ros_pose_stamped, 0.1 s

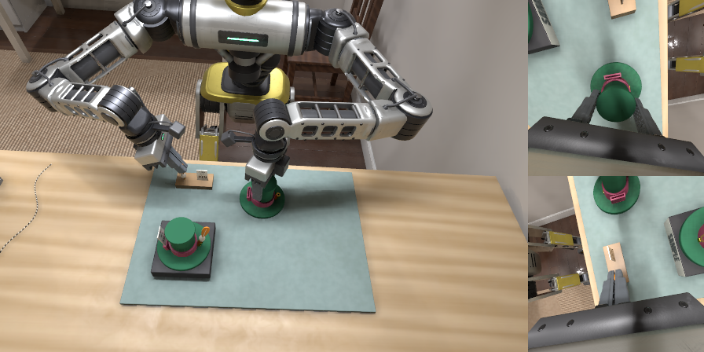R 367 -123 926, -5 42 -90, 100 1 -5, 1. L 399 75 922, 0 0 -100, -91 41 0, 58. Base. Camera 845 50 1567, -59 3 -81, -4 100 7
right_pose: {position: {x: 0.3670, y: -0.1229, z: 0.9259}, orientation: {x: -0.692, y: -0.688, z: -0.137, w: 0.170}}
right_gripper: {position: 0.0009}
left_pose: {position: {x: 0.3989, y: 0.0747, z: 0.9224}, orientation: {x: -0.544, y: 0.839, z: -0.001, w: 0.001}}
left_gripper: {position: 0.0580}
base: {forward: 0.0000, left: 0.0000, turn_left: 0.000}

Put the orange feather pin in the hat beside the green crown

right_pose: {position: {x: 0.3670, y: -0.1229, z: 0.9389}, orientation: {x: -0.692, y: -0.688, z: -0.137, w: 0.170}}
right_gripper: {position: 0.0000}
left_pose: {position: {x: 0.3986, y: 0.0747, z: 0.9227}, orientation: {x: -0.337, y: 0.942, z: -0.001, w: 0.001}}
left_gripper: {position: 0.0481}
